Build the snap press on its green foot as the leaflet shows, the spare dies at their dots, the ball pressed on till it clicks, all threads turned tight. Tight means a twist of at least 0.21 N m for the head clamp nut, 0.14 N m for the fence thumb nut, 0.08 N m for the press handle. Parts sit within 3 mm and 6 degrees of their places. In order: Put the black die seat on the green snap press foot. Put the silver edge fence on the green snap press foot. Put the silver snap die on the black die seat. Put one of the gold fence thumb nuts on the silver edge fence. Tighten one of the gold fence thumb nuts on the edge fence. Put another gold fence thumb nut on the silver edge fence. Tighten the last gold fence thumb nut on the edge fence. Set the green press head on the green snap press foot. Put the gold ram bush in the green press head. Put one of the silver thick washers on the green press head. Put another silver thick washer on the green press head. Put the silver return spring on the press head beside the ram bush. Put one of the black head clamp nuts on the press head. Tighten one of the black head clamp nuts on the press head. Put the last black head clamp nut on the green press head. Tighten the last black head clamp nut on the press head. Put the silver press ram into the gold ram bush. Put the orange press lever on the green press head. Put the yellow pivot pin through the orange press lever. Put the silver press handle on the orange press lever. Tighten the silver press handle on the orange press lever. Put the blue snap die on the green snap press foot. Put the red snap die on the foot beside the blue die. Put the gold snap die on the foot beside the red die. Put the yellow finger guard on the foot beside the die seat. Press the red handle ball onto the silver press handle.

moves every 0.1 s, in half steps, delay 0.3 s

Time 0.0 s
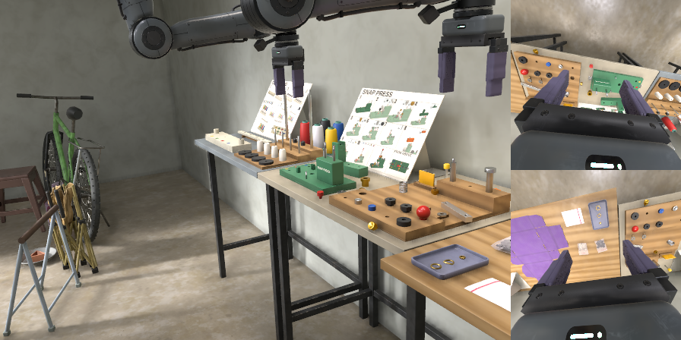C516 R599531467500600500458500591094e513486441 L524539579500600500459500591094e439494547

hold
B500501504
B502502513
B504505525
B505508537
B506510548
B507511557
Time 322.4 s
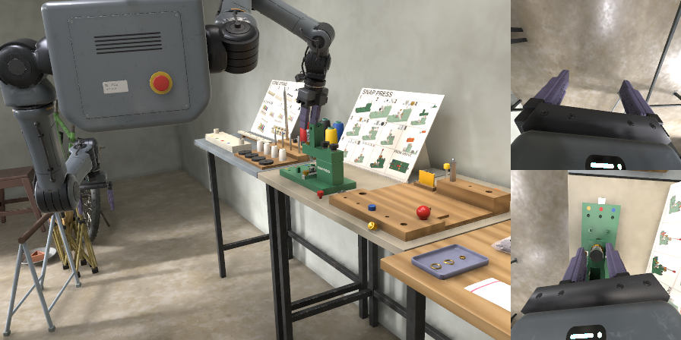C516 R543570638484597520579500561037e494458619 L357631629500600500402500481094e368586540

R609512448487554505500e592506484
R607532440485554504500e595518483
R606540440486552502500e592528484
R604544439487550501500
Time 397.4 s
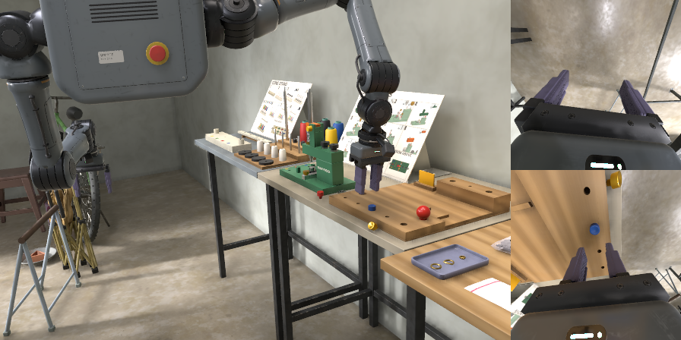C516 R570603544494599512409499458036e570473576 L357616629500600500402500481094e368571540

hold
R500500500
hold
hold
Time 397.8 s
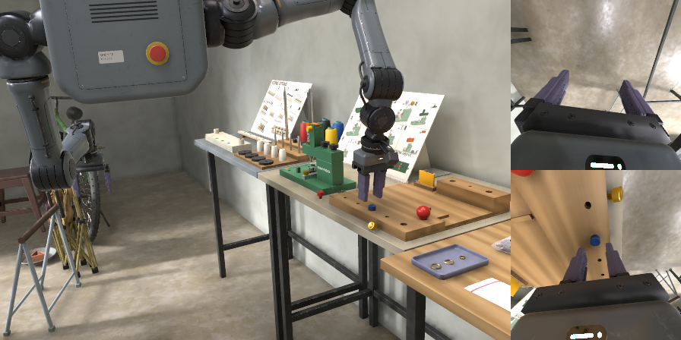C516 R571605542495599513409500458036e571474575 L357616629500600500402500481094e368571540

R498508499
R497518501
R497522501
R497522501
R500518500
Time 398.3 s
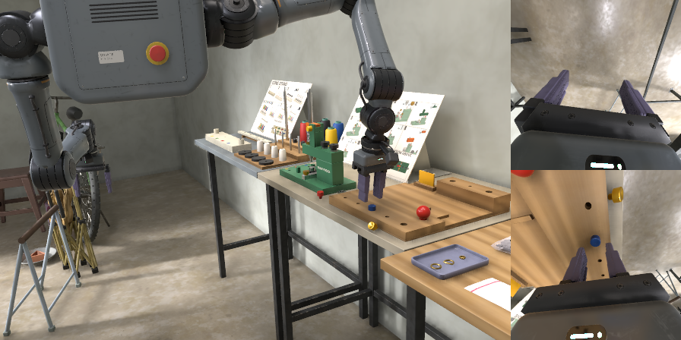C516 R571606542495599513409500458036e571476574 L357616629500600500402500481094e368571540

R500512500
R498508499
hold
hold
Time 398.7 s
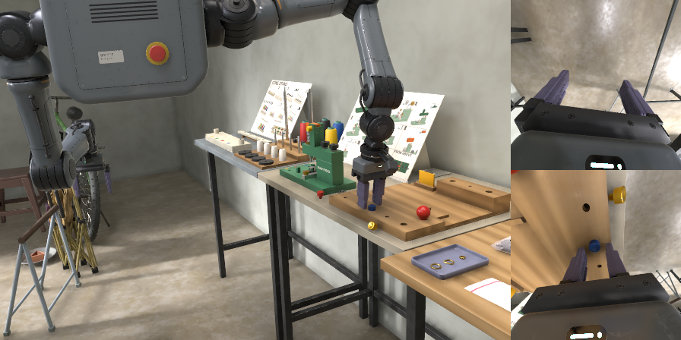C516 R570610542494599513409500458036e572478572 L357616629500600500402500481094e368571540

R502498501500500500464
hold
hold
hold
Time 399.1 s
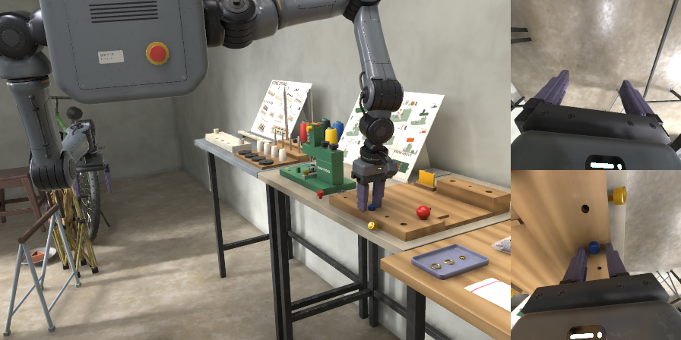C516 R570611542494599513409500458036e572478572 L357616629500600500402500481094e368571540

hold
hold
hold
hold
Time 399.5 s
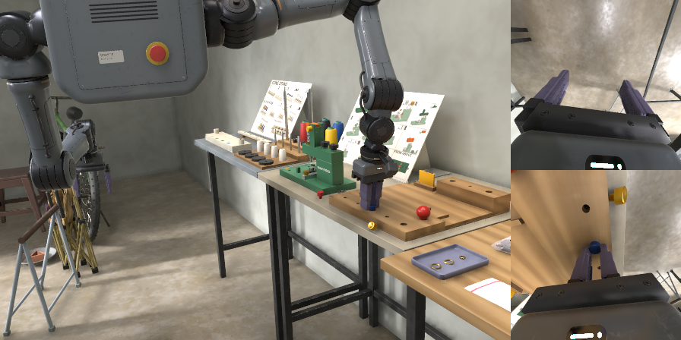C516 R570611542494599513409500458018e572478572 L357616629500600500402500481094e368571540

R500486500
R499470502
R502462516502494501500
R505458533504484502500
R509450559507472505500
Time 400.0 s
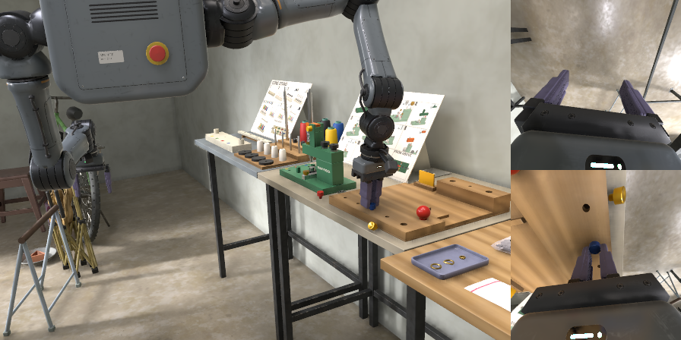C516 R570608542495599513409500458018e571476574 L357616629500600500402500481094e368571540

R512442582509460504500
R509442598507452503500
R506446605505448502500
R502452608505446502500
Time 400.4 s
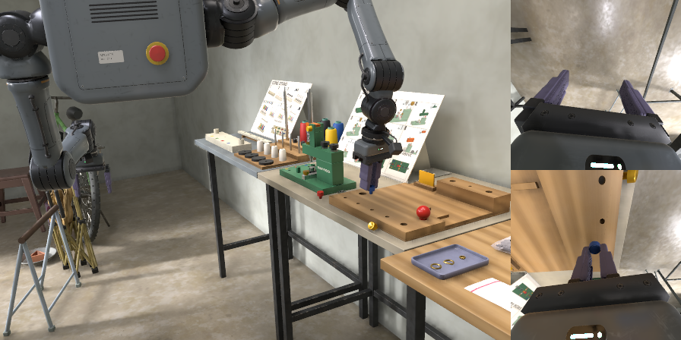C516 R572596555490598516420501440018e565466583 L357616629500600500402500481094e368571540

R501460612504444500500
R497470615503440499500
R495478616501438498500
R490486616500440496500
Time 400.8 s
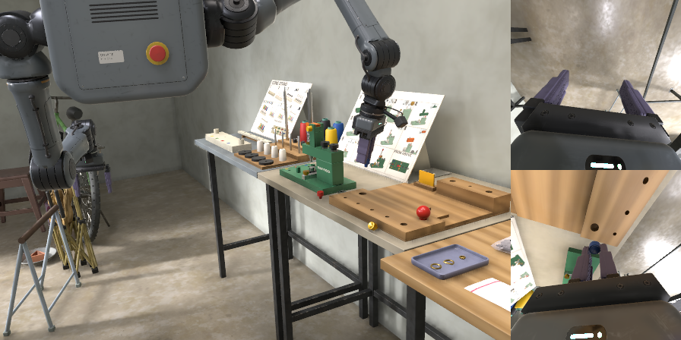C516 R573586579482598513451503413018e553454595 L357616629500600500402500481094e368571540

R486494616500438496500
R479502616500438496500
R476508614500438496500
R472516612500438496500
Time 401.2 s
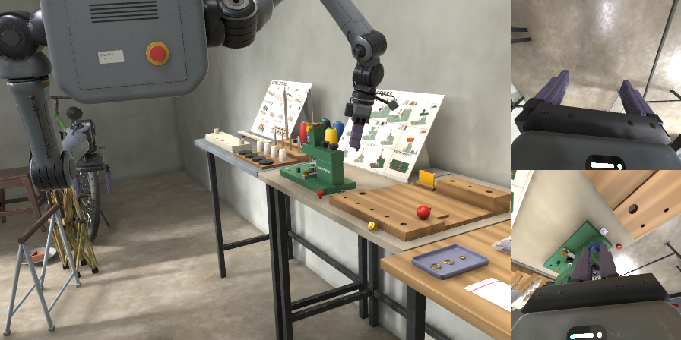C516 R571582605480598504498503400018e540452606 L357616629500600500402500481094e368571540

R467524610500438496500
R460530605500436496500
R455536601502438496500e434562550
R446546592502438496500e415586554
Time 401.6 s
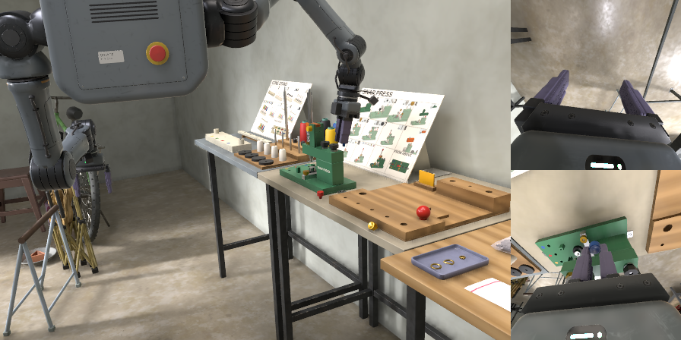C516 R564586630484599494545502411018e528459618 L357616629500600500402500481094e368571540

R436554579501438498500e405600547
R434558560501446498500e412598531
R443556540503456499500e424590519
R462546522502472501500e453572508
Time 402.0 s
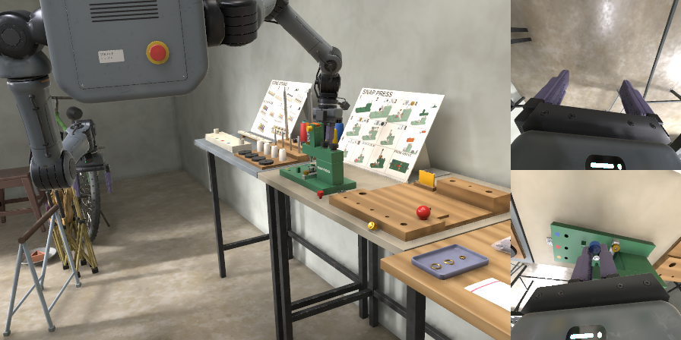C516 R552596651491599488582500443018e510477629 L357616629500600500402500481094e368571540

R480534511500486500500
R495520507
R499508502
R502502501502500501500
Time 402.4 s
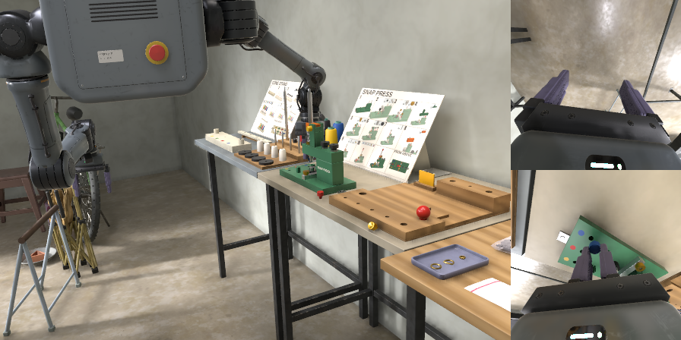C516 R543607657494599486593500464018e498492631 L357616629500600500402500481094e368571540

hold
R501500498
hold
hold
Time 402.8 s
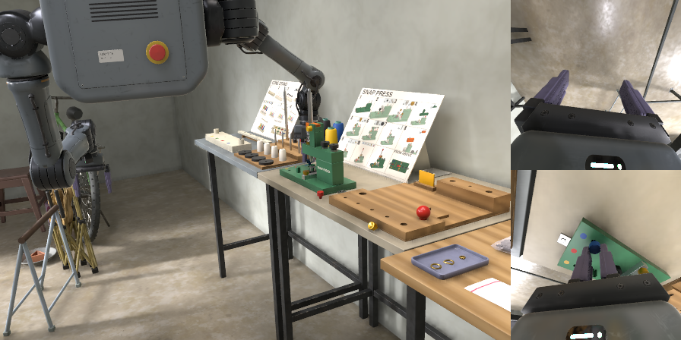C516 R543608657494599487594501465018e499493631 L357616629500600500402500481094e368571540

hold
R499502502
R497506501499498497500
R497510501
R497512501
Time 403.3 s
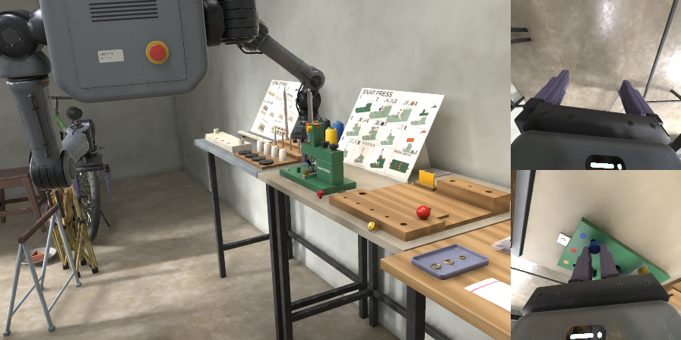C516 R542608657494599487593501464018e499493631 L357616629500600500402500481094e368571540

R500510500
R502510501e498518499
R500510500e496524500
hold
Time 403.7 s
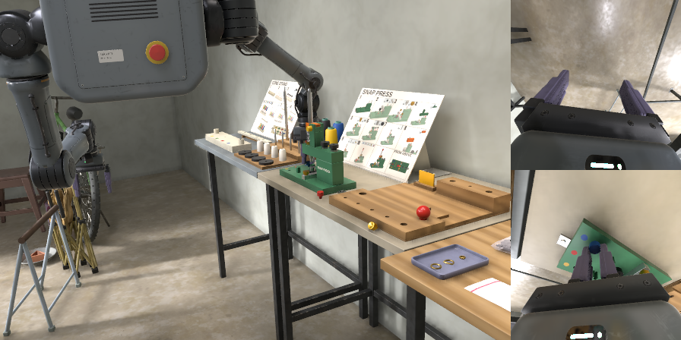C516 R542610657495599486594500465018e498495631 L357616629500600500402500481094e368571540

hold
hold
R500502500500500500511
hold
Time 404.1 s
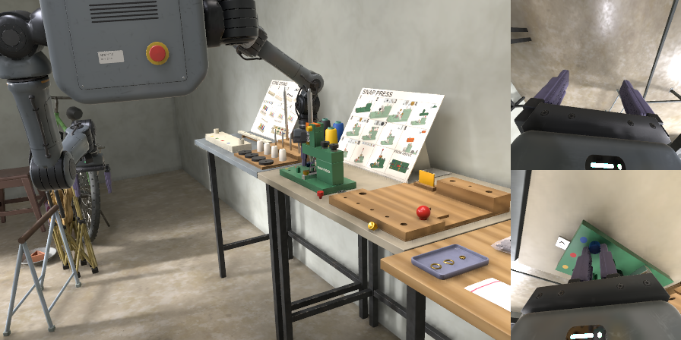C516 R542611657495599486594500465018e497498631 L357616629500600500402500481094e368571540

hold
hold
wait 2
R500494500
R500480500
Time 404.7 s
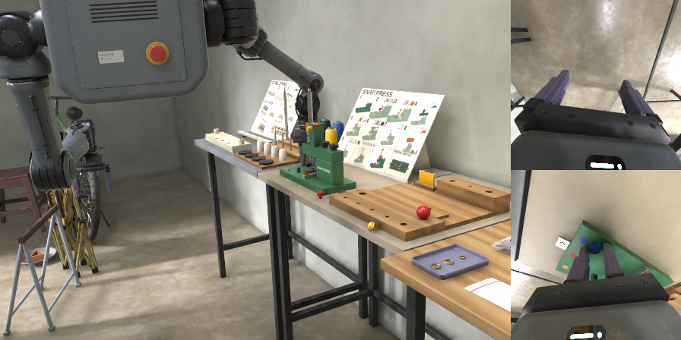C516 R542612657495599486594500465029e497498631 L357616629500600500402500481094e368571540

R492468499498500499507
R473462492499504497500
R450460480500508496500
R427458461500510496500
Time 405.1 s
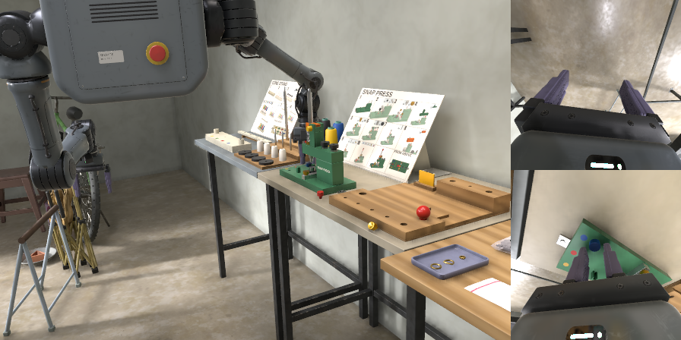C516 R541608657496599486594499465029e495495631 L357616629500600500402500481094e368571540

R416460443501514498500
R419468422504518502500
R431478404507520503500
R444484394508522501500
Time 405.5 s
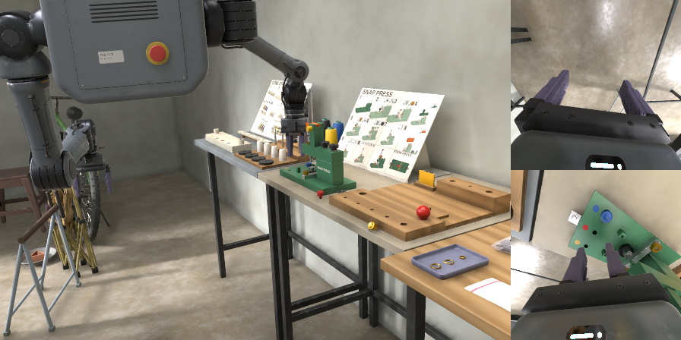C516 R527598649497599487591497458036e476485630 L357616629500600500402500481094e368571540

R460488388508524501500e455476482
R481490384508526501500e484484493
R505496384504530500500e517502505
R535506391500534500500
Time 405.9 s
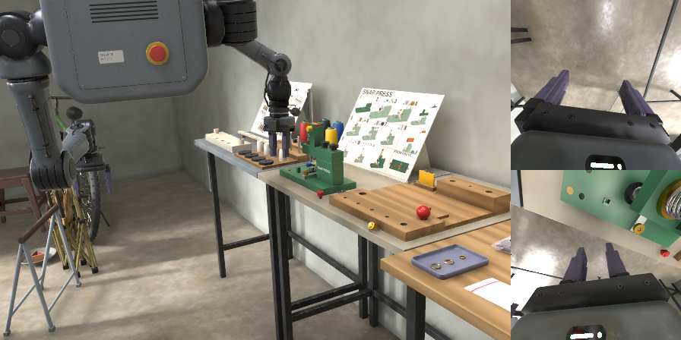C516 R514594626494600495582502443036e461478625 L357616629500600500402500481094e368571540

R560518400497536501500
R578530412495536502500
R582538425492534503500
R578544438491528505500
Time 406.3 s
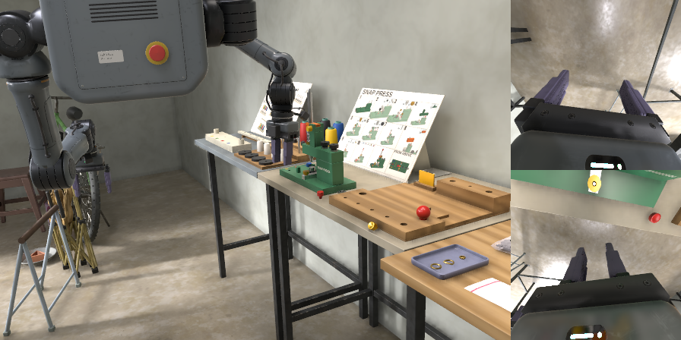C516 R521595602494600499565503424036e472482629 L357616629500600500402500481094e368571540

R566542450493522506500
R548534466496516505500
R529524480497510503500
R513512490
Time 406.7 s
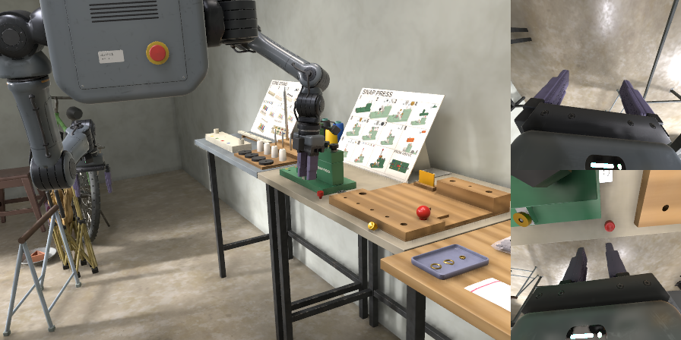C516 R538605587489599495546500411036e498495631 L357616629500600500402500481094e368571540

R505504498
hold
R500500500500502500500
hold
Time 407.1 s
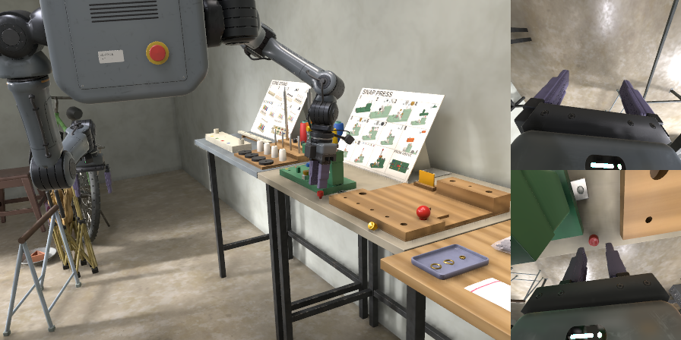C516 R542608585488599494542500409036e504499630 L357616629500600500402500481094e368571540

R500500500500500500500
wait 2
R497510501
R495520502
R496522500
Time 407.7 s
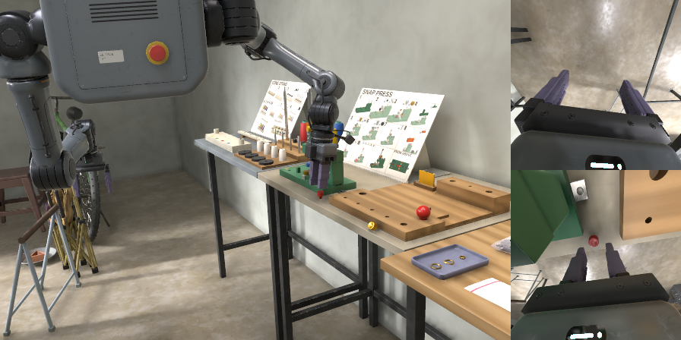C516 R542608585488599494542500409036e505499630 L357616629500600500402500481094e368571540

R497522501
R500518500
R502514501
hold
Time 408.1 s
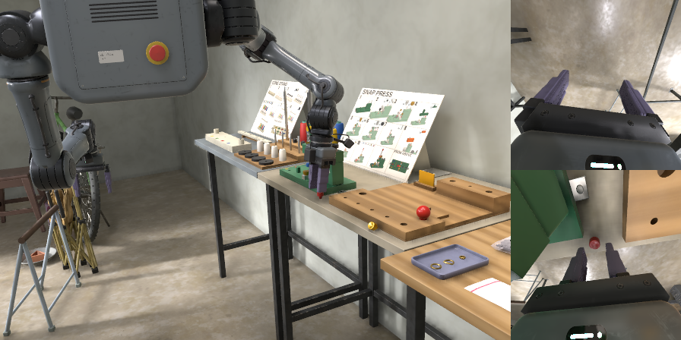C516 R541612585488599494542500409036e504502629 L357616629500600500402500481094e368571540

hold
R498500499500500500464
hold
R500500500
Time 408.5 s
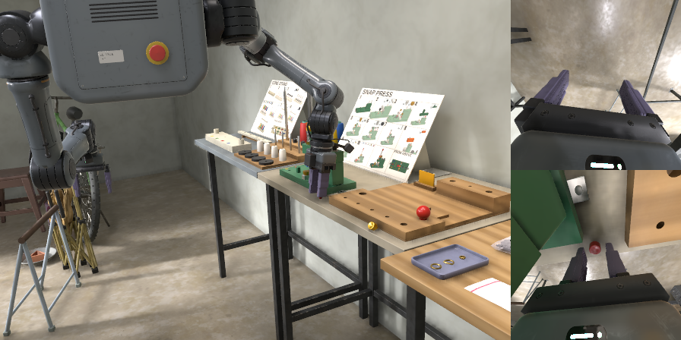C516 R541615585488599494542500409036e504503629 L357616629500600500402500481094e368571540

hold
hold
hold
hold
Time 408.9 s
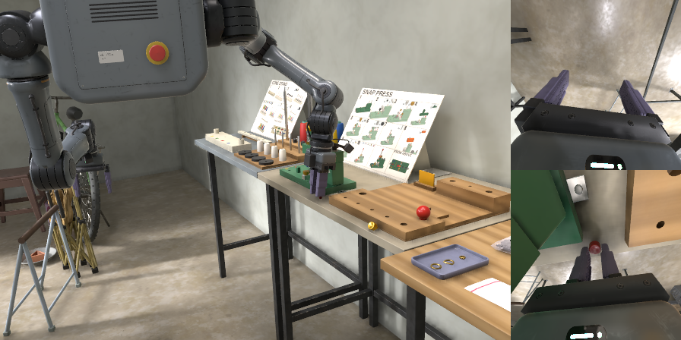C516 R541615585488599494542500409019e504503629 L357616629500600500402500481094e368571540

hold
R500484500503498499500
R497466503504496495500
R487450520508488488500
R473444541512476483500
R457446562515466480500
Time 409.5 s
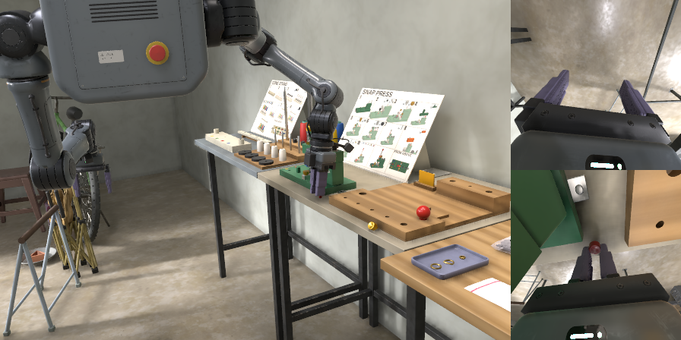C516 R541612585488599495543500410018e503501630 L357616629500600500402500481094e368571540

R445454580515458480500
R441466590510454483500
R439480593506456487500e370460467
R445494598501462494500e409468468
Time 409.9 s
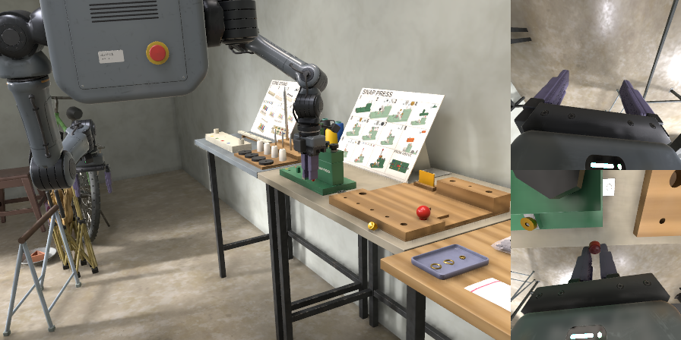C516 R534600596502600504561502421018e479489631 L357616629500600500402500481094e368571540

R460506605494466499500e443486477
R483512608488472503500e489498495
R502516608484478506500
R521518606483482508500
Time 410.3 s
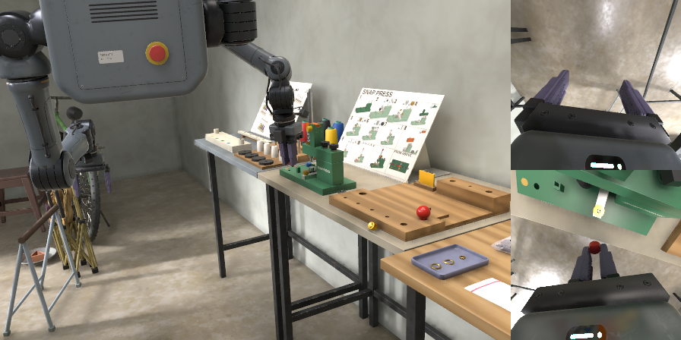C516 R521597617507599508583499444018e457483624 L357616629500600500402500481094e368571540

R535518599483484510500
R548520578484488511500
R553520558490492509500
R541522536493496506500
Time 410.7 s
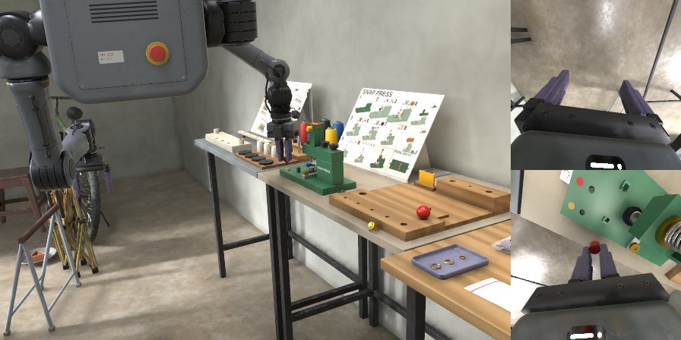C516 R523601641502600496591497459018e469486628 L357616629500600500402500481094e368571540

R523522517496498505500
R508516506
R502508501
R500504500
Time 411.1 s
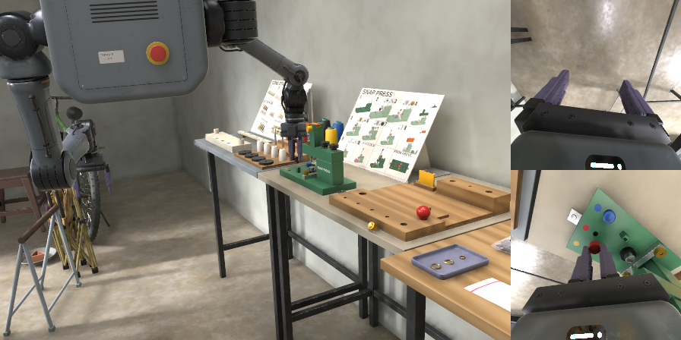C516 R532605652496599487593499464018e485492631 L357616629500600500402500481094e368571540

R500502500
hold
hold
R499502502
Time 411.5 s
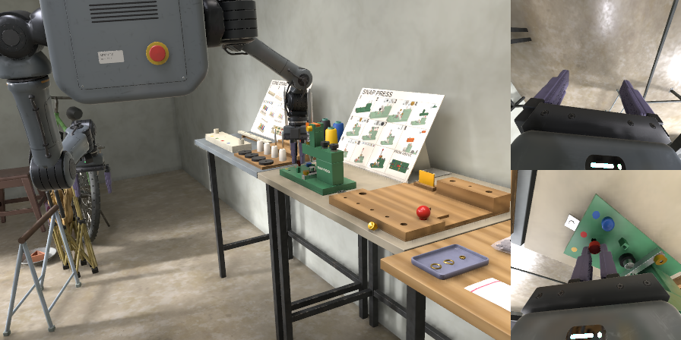C516 R533607653496599487594499465018e486493631 L357616629500600500402500481094e368571540

R499506502
R500510500500498500500
R500512500
R497512501
R499510502
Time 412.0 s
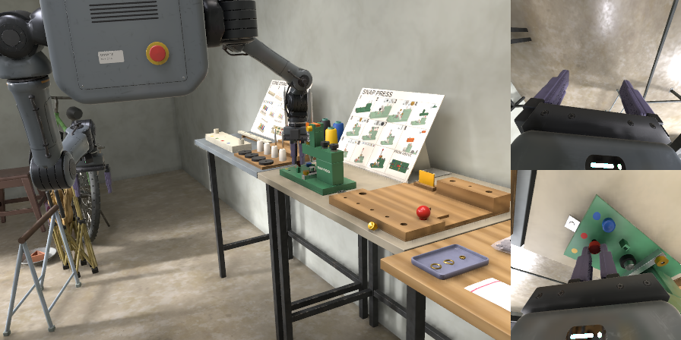C516 R533609653496599487594499465018e486494631 L357616629500600500402500481094e368571540

R500510500
R500510500
R500508500
R500500500
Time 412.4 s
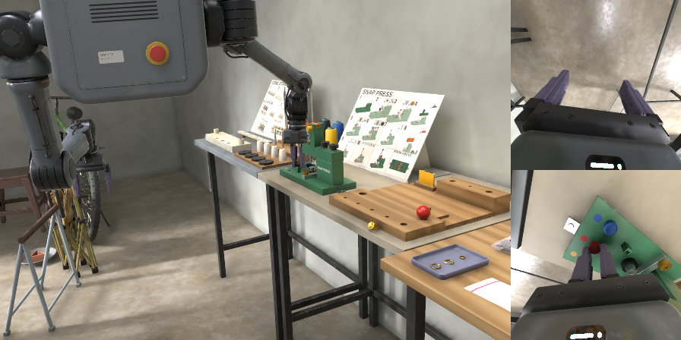C516 R533611653496599487594499465018e487496631 L357616629500600500402500481094e368571540

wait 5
R500500500500500500511
hold
hold
hold
hold
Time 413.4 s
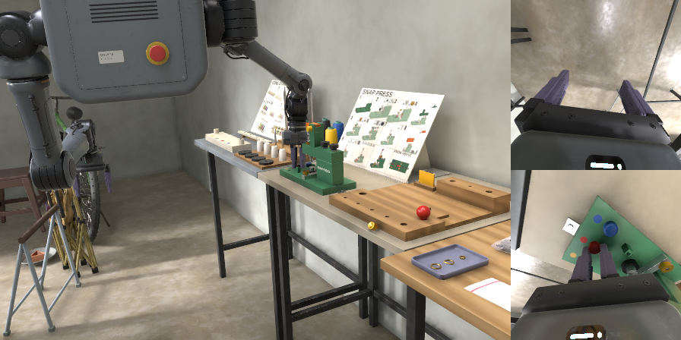C516 R533612653496599487594500465018e487496631 L357616629500600500402500481094e368571540

R500490500
R498476499500500500507
R484466491
R468462479500502500500
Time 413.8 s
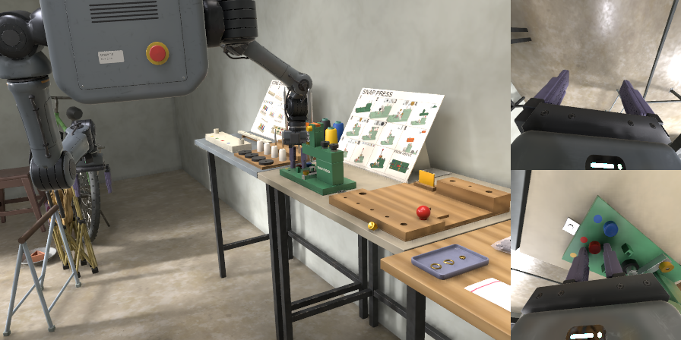C516 R533611653496599487594500465029e486495631 L357616629500600500402500481094e368571540

R451460458502504501500
R440458434504504502500
R441462410505504502500
R451470397505506504500
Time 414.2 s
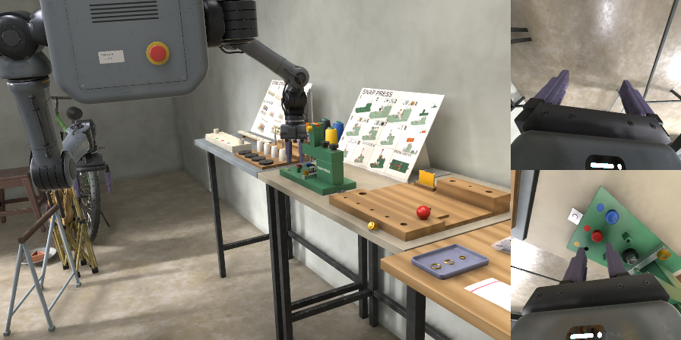C516 R528603649496599488593500464036e477488630 L357616629500600500402500481094e368571540

R468476390505508504500
R483482385505508504500e487482494
R502486383504510506500e523492508
R519490384502514505500
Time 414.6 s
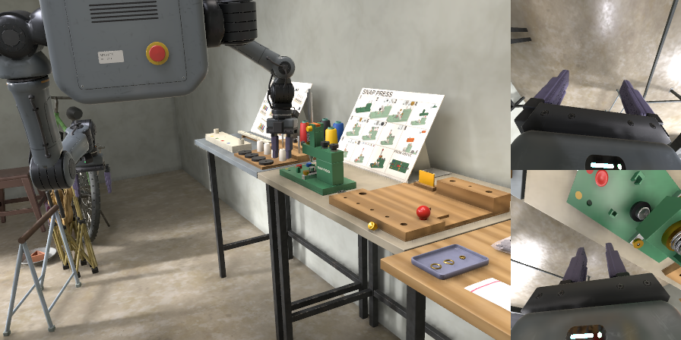C516 R516596629493599493592504461036e462482626 L357616629500600500402500481094e368571540

R539496388500516504500
R552500392498518504500
R560504395498520504500
R562508399498520504500
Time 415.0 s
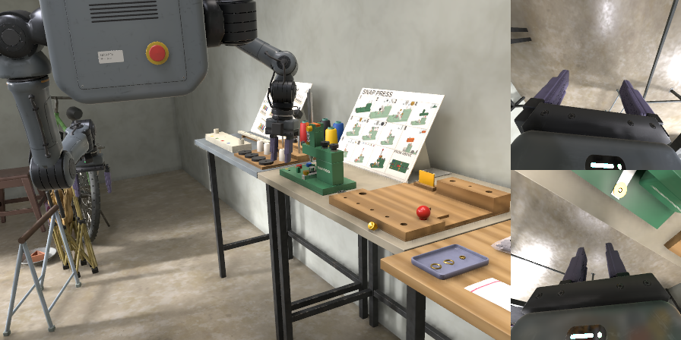C516 R518593603489599497588508453036e472483629 L357616629500600500402500481094e368571540

R564512399499522502500
R562514399499522497500e647544474
R563514397500522496500e658516459
R561516398500522496500e657512438
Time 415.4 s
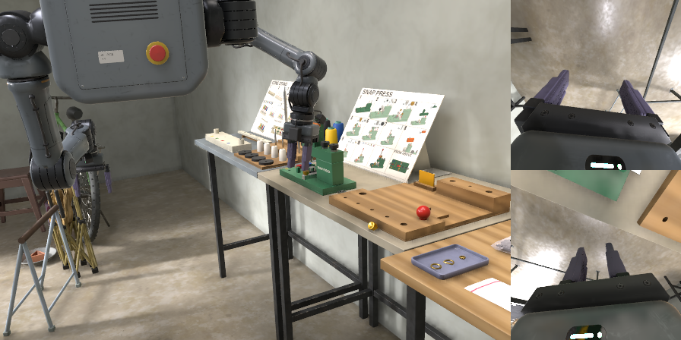C516 R531594580486599498579510440036e503493631 L357616629500600500402500481094e368571540

R559520397501520494500e649508420
R556524394501520494500e637510408
R553526395501520492500
R552528394500520489500
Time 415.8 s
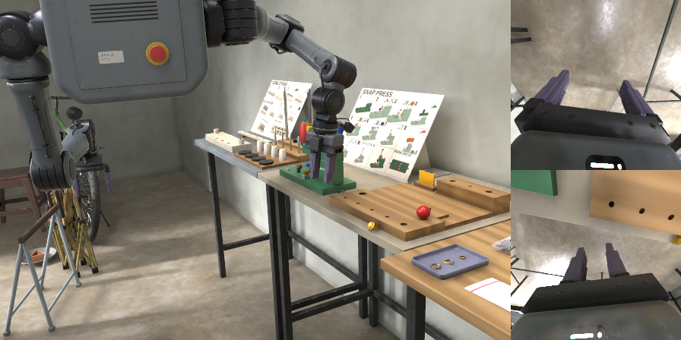C516 R545598557489599500568507427036e538497617 L357616629500600500402500481094e368571540

R548528401499520488500
R544526410499518488500e574486393
R533520430500512491500e561470402
R522514451500508496500e540472426
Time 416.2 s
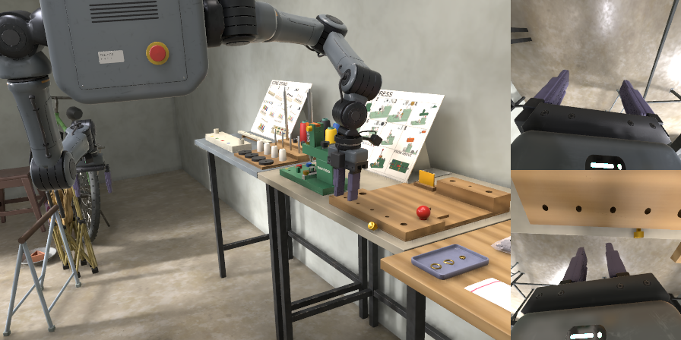C516 R557604533496600502556504417036e561500594 L357616629500600500402500481094e368571540

R512510473499506497500e521480457
R505506489e509490480
Re503494493
hold
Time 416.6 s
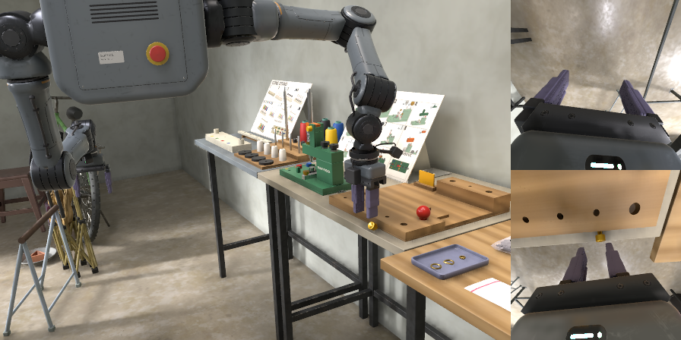C516 R564608519502600502549501413036e571495577 L357616629500600500402500481094e368571540

hold
R501510498498500499500
R503522499497502501500e506494487
R503526499e508494477
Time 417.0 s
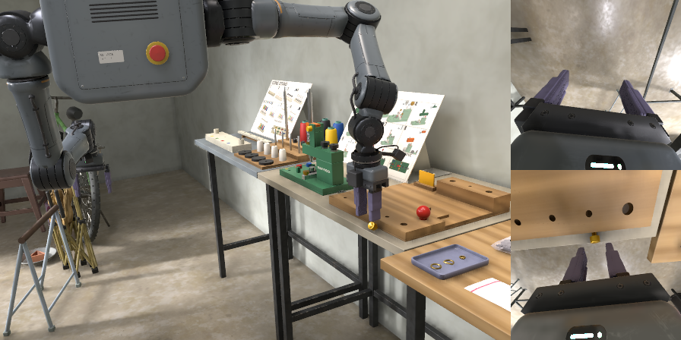C516 R564609519502600502548500412036e571494576 L357616629500600500402500481094e368571540

R502526501e509494480
R500520500e505498483
R500514500e506496487
R500508500498500499500e503496493
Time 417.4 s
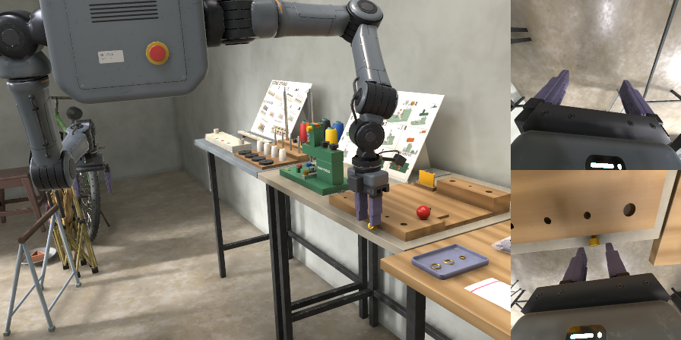C516 R565613518502600501548500412036e573493571 L357616629500600500402500481094e368571540

hold
R500500500
R501500498500500500464
hold
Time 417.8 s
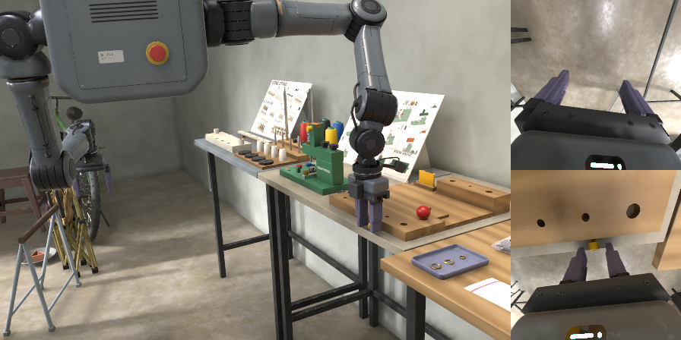C516 R564616519502600500548499412036e574492569 L357616629500600500402500481094e368571540

hold
hold
hold
hold
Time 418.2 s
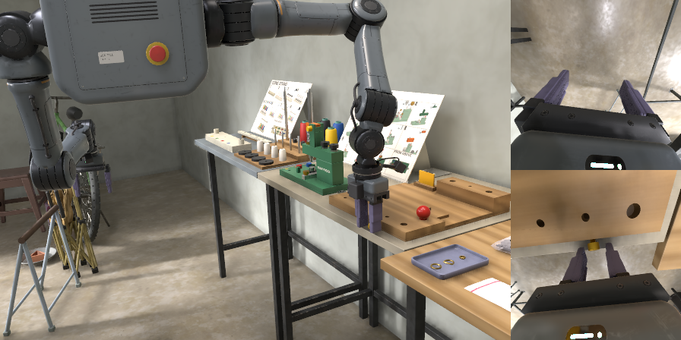C516 R565616518502600500548499412031e574492569 L357616629500600500402500481094e368571540

hold
hold
R500482500
R500464504500502500500e493488525
R495456526504510500500
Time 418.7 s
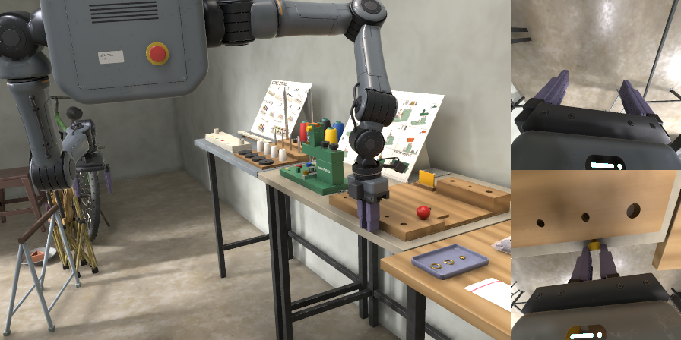C516 R565616518502600500548499412018e574492569 L357616629500600500402500481094e368571540

R486458551510522498500
R476470579514536498500
R469486604521546498500
R465494614525554498500
